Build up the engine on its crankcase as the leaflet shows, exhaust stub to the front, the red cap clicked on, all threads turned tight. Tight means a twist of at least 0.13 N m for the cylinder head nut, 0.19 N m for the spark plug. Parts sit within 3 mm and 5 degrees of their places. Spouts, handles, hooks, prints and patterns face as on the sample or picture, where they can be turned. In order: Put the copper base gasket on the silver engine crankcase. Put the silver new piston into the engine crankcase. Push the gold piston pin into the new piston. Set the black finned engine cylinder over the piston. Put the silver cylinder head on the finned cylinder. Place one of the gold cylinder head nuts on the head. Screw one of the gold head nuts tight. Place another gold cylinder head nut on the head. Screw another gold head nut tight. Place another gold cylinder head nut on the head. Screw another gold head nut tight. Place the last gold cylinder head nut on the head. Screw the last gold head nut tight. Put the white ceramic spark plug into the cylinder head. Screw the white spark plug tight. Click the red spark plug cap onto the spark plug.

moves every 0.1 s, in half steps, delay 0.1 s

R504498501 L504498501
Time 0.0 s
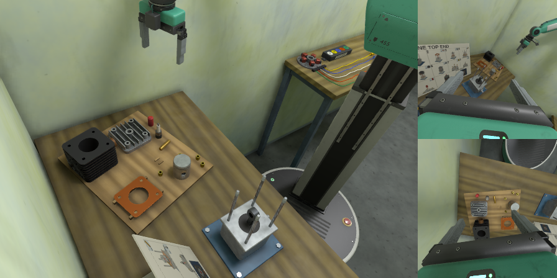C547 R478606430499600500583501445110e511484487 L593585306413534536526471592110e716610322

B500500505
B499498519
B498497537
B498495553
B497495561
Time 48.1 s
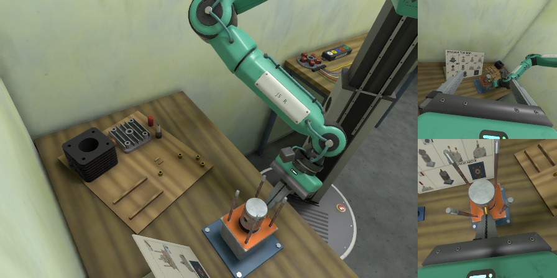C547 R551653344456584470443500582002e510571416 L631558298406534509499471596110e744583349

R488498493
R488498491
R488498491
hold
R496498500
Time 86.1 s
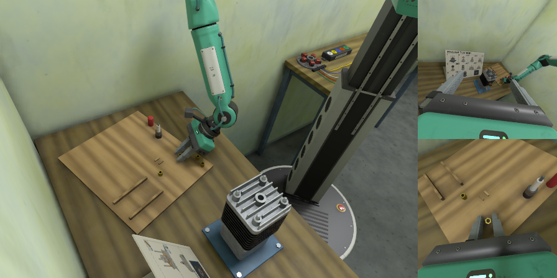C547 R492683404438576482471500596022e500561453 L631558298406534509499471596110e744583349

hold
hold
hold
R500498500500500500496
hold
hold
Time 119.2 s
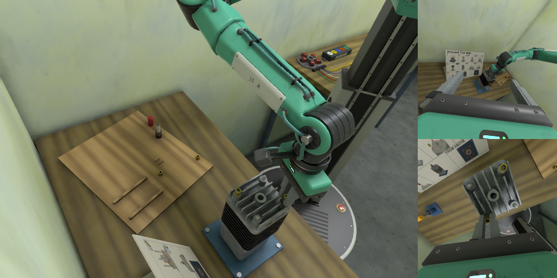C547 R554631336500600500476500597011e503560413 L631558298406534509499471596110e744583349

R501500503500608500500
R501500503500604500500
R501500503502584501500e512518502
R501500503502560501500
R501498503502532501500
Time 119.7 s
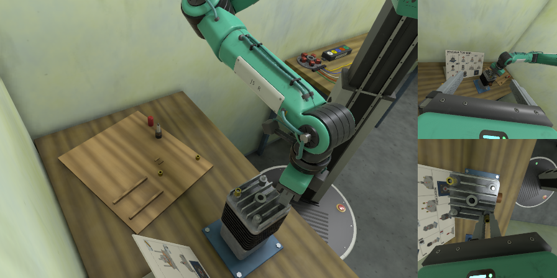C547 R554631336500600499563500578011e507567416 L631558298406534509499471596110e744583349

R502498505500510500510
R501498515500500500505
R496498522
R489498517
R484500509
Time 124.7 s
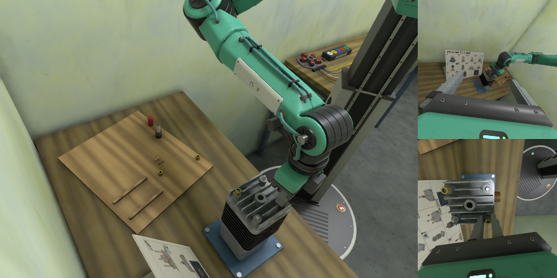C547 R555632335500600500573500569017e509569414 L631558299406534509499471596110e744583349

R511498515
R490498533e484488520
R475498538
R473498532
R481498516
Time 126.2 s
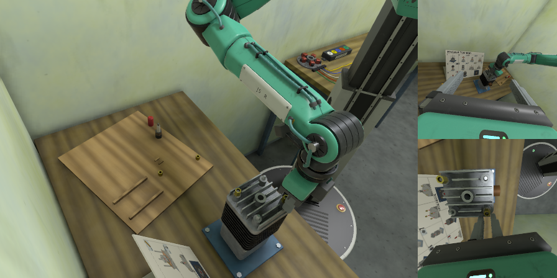C547 R557632333500600500573500569016e509569413 L631558298406534509499471596110e744583349

R502498511
R503498520
R492498521
R483500517
R485500516
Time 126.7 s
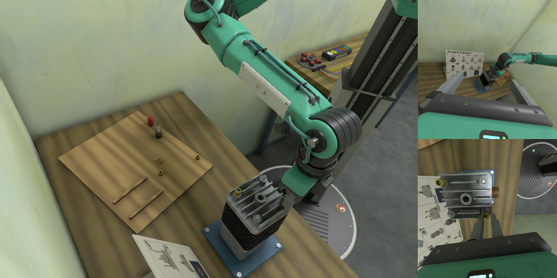C547 R556632335500600499573501569017e508569415 L631558298406534509499471596110e744583349

hold
hold
hold
hold
hold
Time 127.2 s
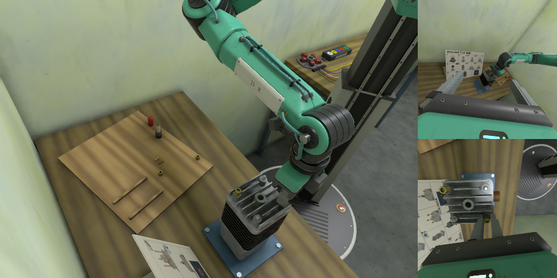C547 R554632337500600500573500569016e507568416 L631558298406534509499471596110e744583349

hold
R502498501
hold
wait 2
R499498502500500500490
hold
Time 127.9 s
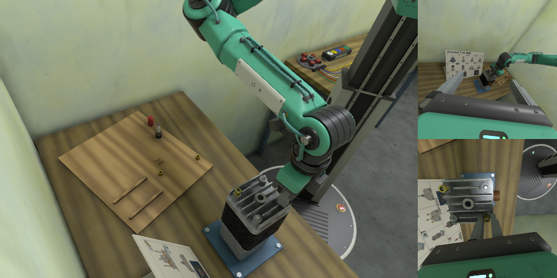C547 R555632336500600500573500569016e507568416 L631558298406534509499471596110e744583349

hold
hold
R501498503500510500500
R501498503500526500500
R501498503500550500500
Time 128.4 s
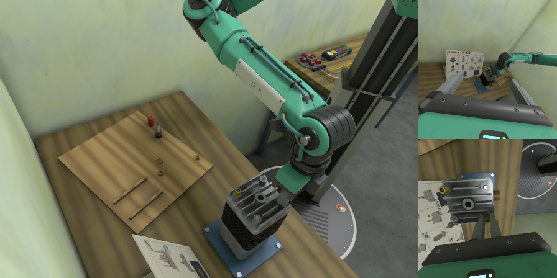C547 R554632336500600500576500565013e507568416 L631558298406534509499471596110e744583349

R501498503500580500500
R501498503500600500500
R501498503500608500500
R503498503500594500500
R503498503500566500500
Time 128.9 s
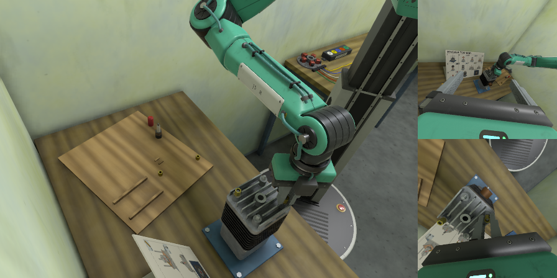C547 R554632336499600500599500485013e513576420 L631558298406534509499471596110e744583349

R504498501500544500500
R502498501501536498500
R502498501500536500500
R502498501500536500500e509508499
R504498501500550500500
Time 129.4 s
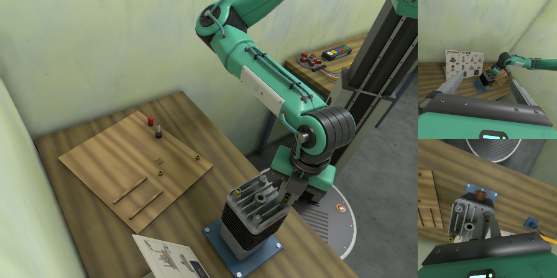C547 R554632336499600500587501450012e516579421 L631558298406534509499471596110e744583349

R504498501500578500500
R504498501500600500500
R502498501500608500500
R502498501500462500500
hold
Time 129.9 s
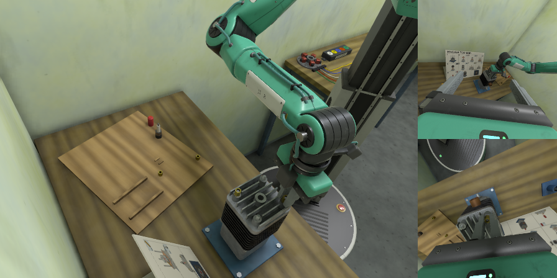C547 R554632336500600501538501408012e522586423 L631558298406534509499471596110e744583349

hold
hold
hold
R500498500500518500500
R500498500500536500500
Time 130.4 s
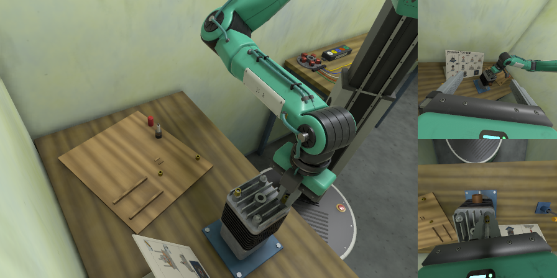C547 R554632336500600501565501424012e519583422 L631558298406534509499471596110e744583349

R502498501499530502500
hold
hold
R502498501500500500511
R500498500500496500500
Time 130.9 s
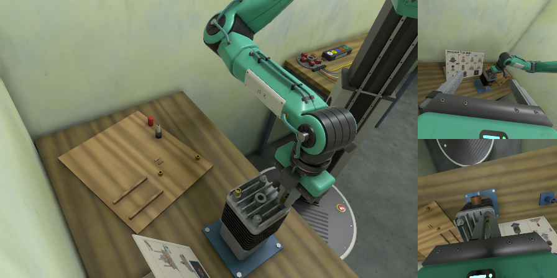C547 R554632336499600500556501417020e521584423 L631558298406534509499471596110e744583349

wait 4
R501498503
hold
hold
R502482505500490500500
R505466508500482500500
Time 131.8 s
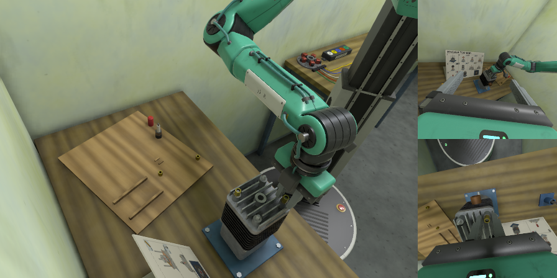C547 R554632336499600501557501418023e520584422 L631558298406534509499471596110e744583349

R511464521499478502500
R517472539500478504500
R516486555502476507500
R509500566503472508503
R491520580507458511500
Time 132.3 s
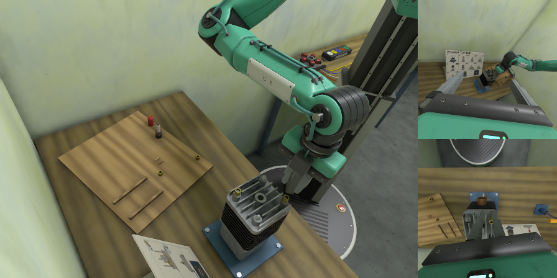C547 R557625343496600500572503430023e517581425 L631558298406534509499471596110e744583349

R473534588507446515505e456462550
R463544587510434519500
R458546578514426520500
R457546569520424520500
R458542561523424519500
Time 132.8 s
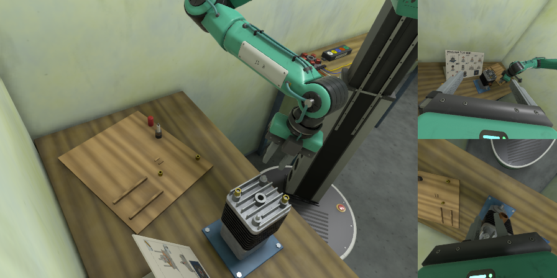C547 R551635364480598502595520476031e507572437 L631558298406534509499471596110e744583349

R460540555525426518500
R461540552527426519500
R459542551532428518500
R457542552533428519500
R454546553536430518500
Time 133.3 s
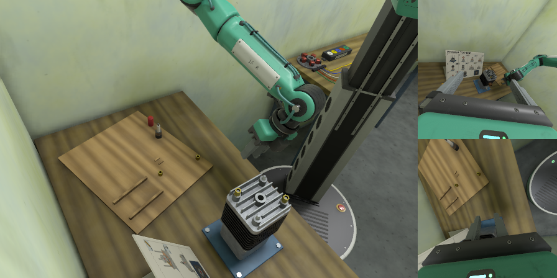C547 R538647380459591506579532553031e501565440 L631558298406534509499471596110e744583349

R451550556539432517500
R446556559540436517500
R441560561539442515500e498494495
R438564558536452513500
R437564553530462511500
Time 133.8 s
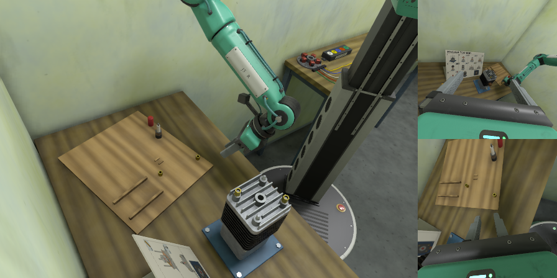C547 R525661393443582507535516592031e500563441 L631558298406534509499471596110e744583349

R452554542521474508500
R467538526514484503500
R484520513
R496506505502498501500
hold
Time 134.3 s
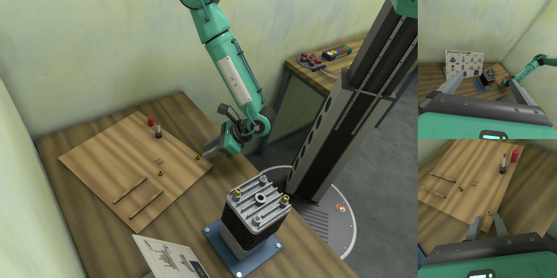C547 R513673402436577508513500599031e501564441 L631558298406534509499471596110e744583349

hold
hold
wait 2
R492512505498502499496
R482526508498502499492
R475534510500502500500
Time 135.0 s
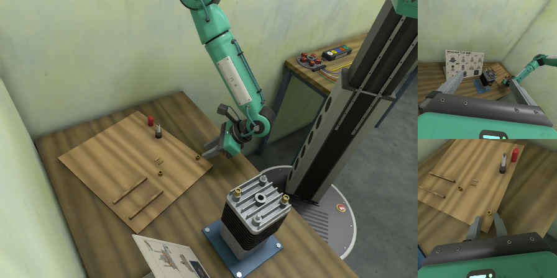C547 R512675403436577509514500599023e502565441 L631558298406534509499471596110e744583349

R476532508500502500500
R479528505
R483520504
R492510503
hold
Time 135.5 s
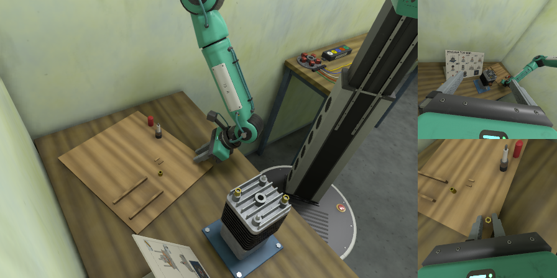C547 R507682404436577509515500599023e503567441 L631558298406534509499471596110e744583349

hold
R501498503500500500486
hold
R502498501
hold
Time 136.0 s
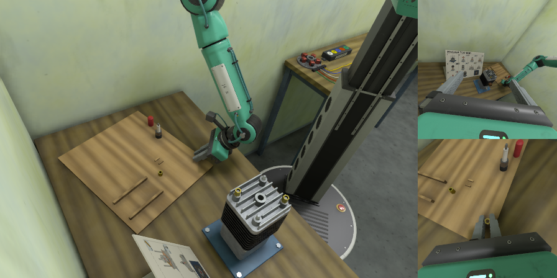C547 R506683404437577509515500599012e503567441 L631558298406534509499471596110e744583349

hold
R502498501499502502496
hold
R501498503500500500500
hold
R502494501
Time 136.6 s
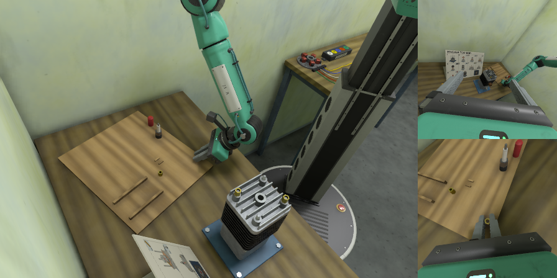C547 R507683404436576510515500599012e503567441 L631558298406534509499471596110e744583349

R503474497500498500500
R505450493500496500500
R510426480499494497500
R515410465500490496500
R523406451501484496500e473454492
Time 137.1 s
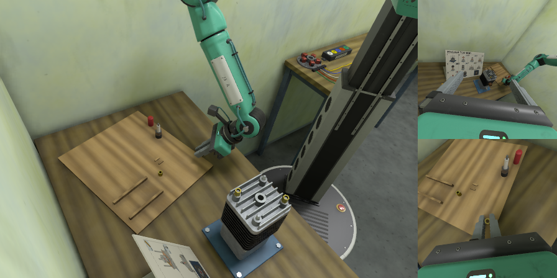C547 R508674402437577508512500599012e500562443 L631558298406534509499471596110e744583349

R528410442501480496500
R532416433500476496500
R534420427500472496500
R535422424499468497500
R536426422499464497500
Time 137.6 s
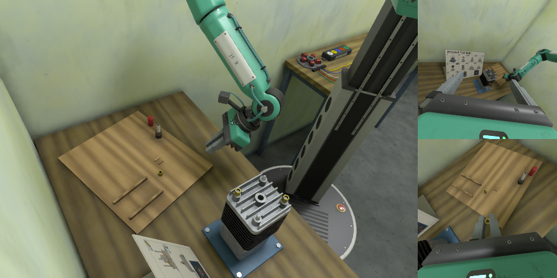C547 R516649384440580494490500600012e494551439 L631558298406534509499471596110e744583349

R537430418499462497500
R540432417498462499500
R541434415497462501500
R541436413497462503500
R542440411496466505500
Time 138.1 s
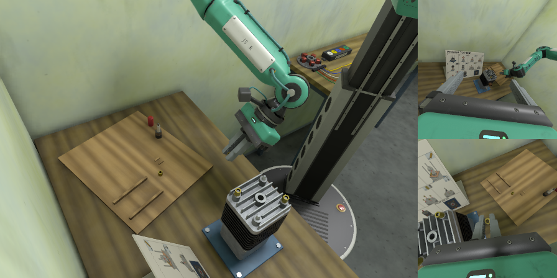C547 R526631362446580474457501590012e493548432 L631558298406534509499471596110e744583349

R543446409496470505500e507498441
R543454409496476505500
R543464409497480503500
R540482423497484503500
R531498439497488503500
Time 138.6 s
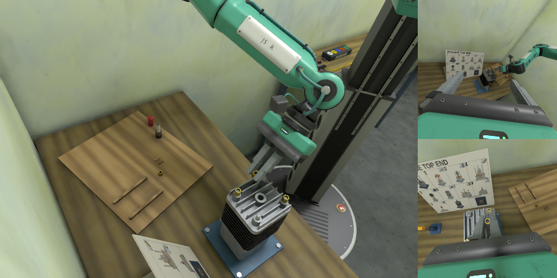C547 R537619337451577460437501578012e497550416 L631558298406534509499471596110e744583349

R521512461497492501500
R514518475500494500500
R508518486
R508512490499498502500
R504508495
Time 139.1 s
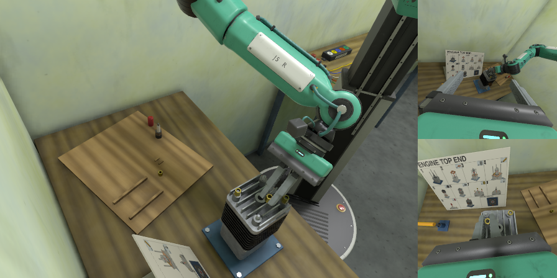C547 R541623328453577456433501574012e500553410 L631558298406534509499471596110e744583349

R503504497
hold
hold
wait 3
R500498504
hold
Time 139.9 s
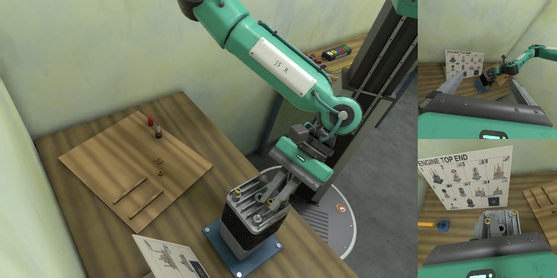C547 R541624327452576456433500574012e501554410 L631558298406534509499471596110e744583349

hold
hold
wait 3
R490504492
R479508481501498498500
R478512479
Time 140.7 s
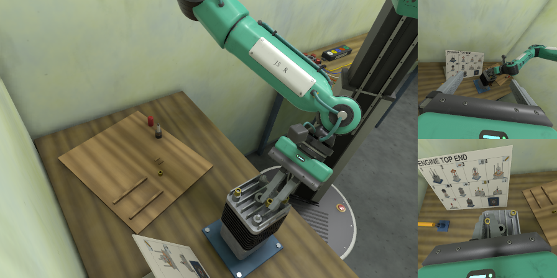C547 R540625326452576456433500574012e500553410 L631558298406534509499471596110e744583349

R483512483
R490512492
R496510499
R501510503
R503508503
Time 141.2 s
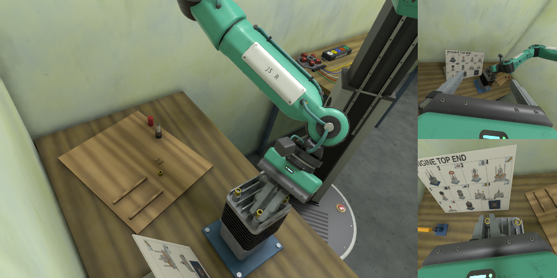C547 R536628323453577456432501573012e501554409 L631558298406534509499471596110e744583349

R503510503
R501514503
hold
hold
hold
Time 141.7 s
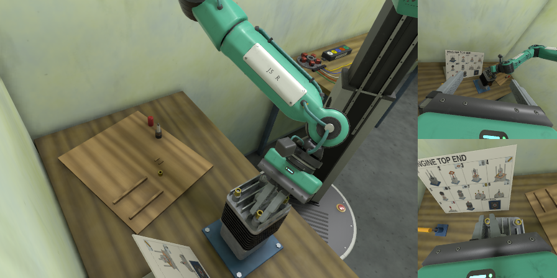C547 R536628323453576455432501573012e501554409 L632558299406534509499471596110e744583349

R501506503
R501500503
R501498503
hold
R500502504
R500506504
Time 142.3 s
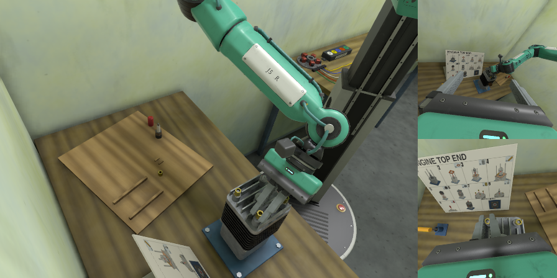C547 R536628323453577456432501573012e501554409 L631558298406534509499471596110e744583349

R500510504
R500514504
hold
hold
hold
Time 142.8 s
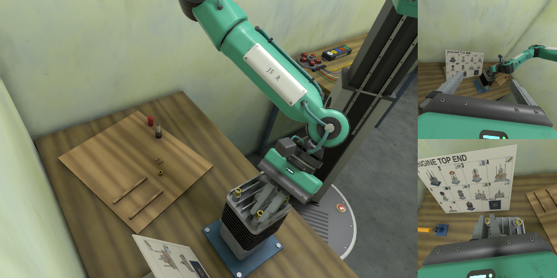C547 R536628323453576455432501573012e501554409 L632558298406534509499471596110e744583349

R500512504
R500510504
R500508504
R500506504
R501504503
R499504502
R499504504
R498504506
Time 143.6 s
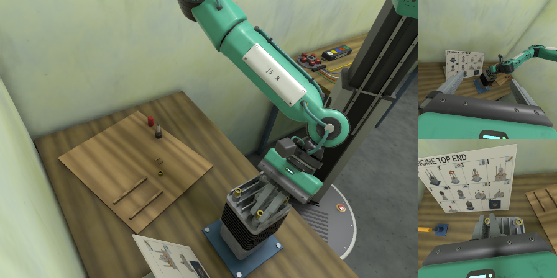C547 R536628323453577456432501573012e501554409 L631558298406534509499471596110e744583349

hold
R500504506
hold
R502504505
R501500503
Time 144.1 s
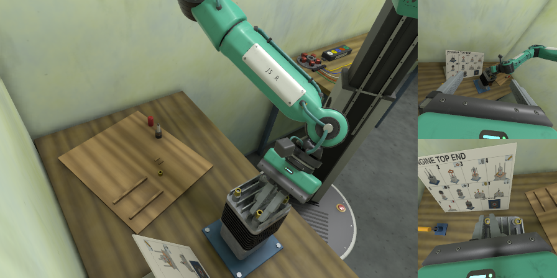C547 R536629324453577456432501573012e501554410 L631558298406534509499471596110e744583349

R501502503
R499504502501500498500
R501506503
R501506503501500498500
R501508503501500496500
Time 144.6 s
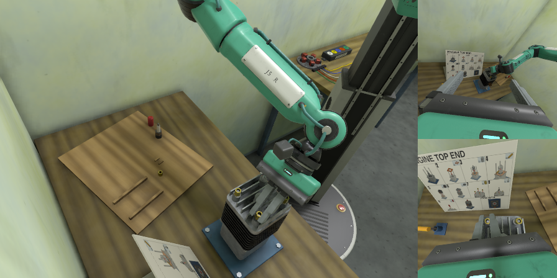C547 R536630323454577456432501573012e501554410 L631558298406534509499471596110e744583349

R501510503
R500512504
hold
R500510504
R500508504
hold
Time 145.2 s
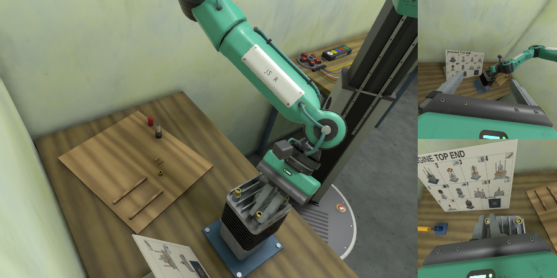C547 R536630323454577456432501573012e501554410 L632558298406534509499471596110e744583349

R499498502500500500500
hold
hold
hold
hold
R499498502500500500515
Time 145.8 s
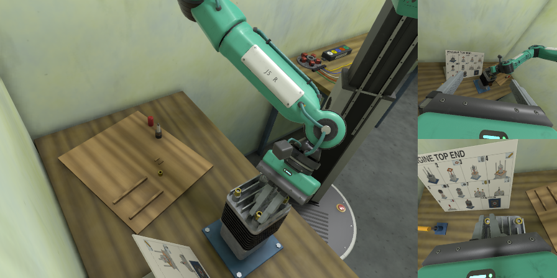C547 R536630323455578456432501573012e501554410 L631558298406534509499471596110e744583349

hold
hold
hold
hold
R503500503507500494500
R503502503516500485500
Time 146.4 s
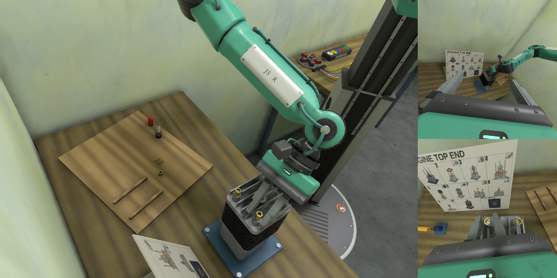C547 R536630323455578456432501573027e501554410 L631558298406534509499471596110e744583349

R503502503526500478500
R504502506530500471500
R504500506532500465500
R504500506532500465500
R503500503529500468500
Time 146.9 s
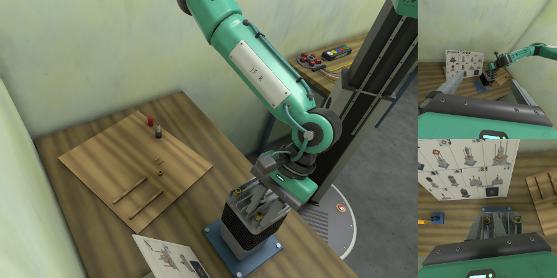C547 R537631324476595478432500573027e499549408 L631558298406534509499471596110e744583349

R505502504527500469500
R505500504523500474500
R505500504519500479500
R503498503511500487500
hold
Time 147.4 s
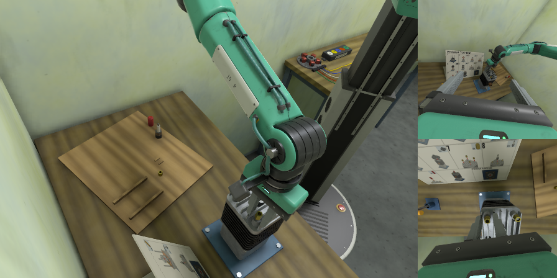C547 R537631325498600498432500573027e499548406 L631558298406534509499471596110e744583349

hold
hold
hold
R503500503501508503500
R505500504501516503480
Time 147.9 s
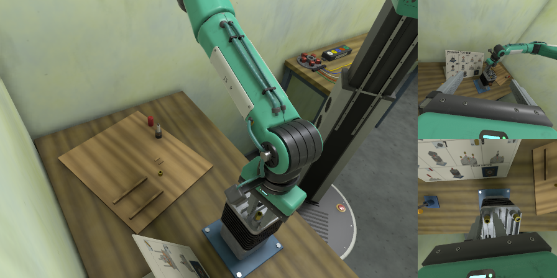C547 R538631325500600500432500574027e500548405 L631558298406534509499471596110e744583349

R503498503500526500500
R501498503500540500500
R501498503500566500500
R501498503499592502500
R501498503499604502500e506514502
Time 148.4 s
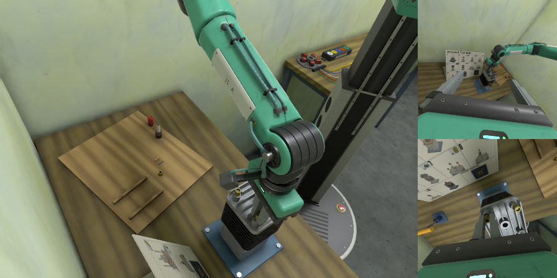C547 R538632325500600500468500595012e500550406 L631558298406534509499471596110e744583349

R501498503500608500500
R501498503500608500500
R500498504500604500500
R500498504500584500500
R500498504502560501500
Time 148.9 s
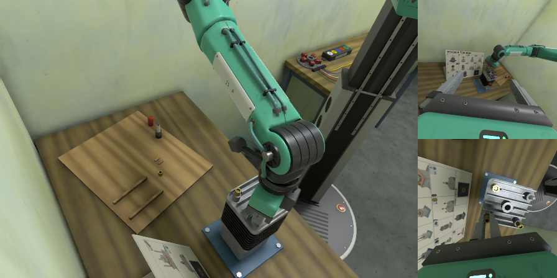C547 R538632325500600500558501581012e502555408 L631558298406534509499471596110e744583349

R500498504502532501500
R500496506500510500510
R498496516500500500505
R498496523
R489500517
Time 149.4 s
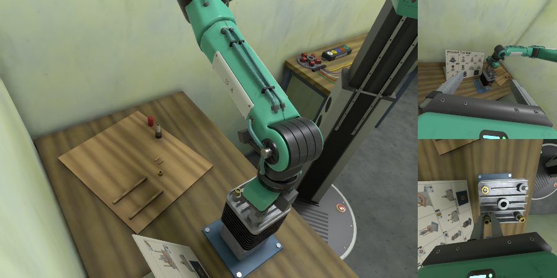C547 R537631327499600499574501568017e501556411 L631558298406534509499471596110e744583349

R486500510
R495498492
R510498474
R527500469
R530500471e518504464
